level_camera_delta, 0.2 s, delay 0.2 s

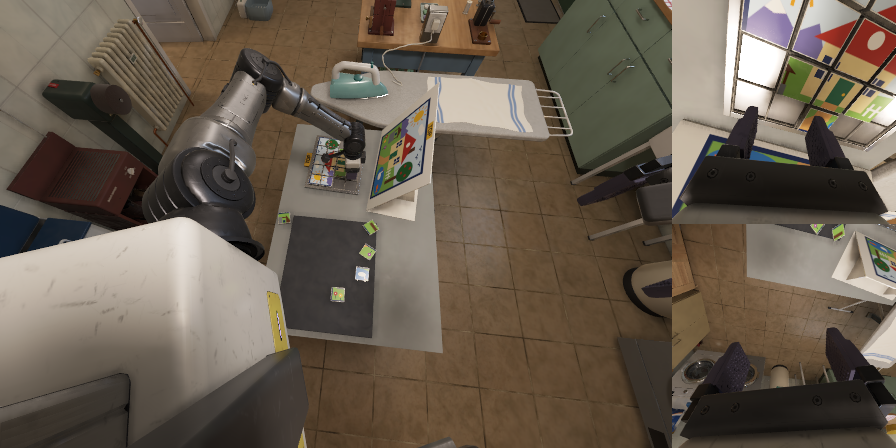R 317 225 73, 0 100 0, -26 0 97, 94. L 60 754 529, 0 100 0, 0 0 100, 60. Base. Head 75 69. Camera 813, 0 93 36, 100 0 0

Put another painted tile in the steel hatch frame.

R500500500 L486493384499462500500 E500500
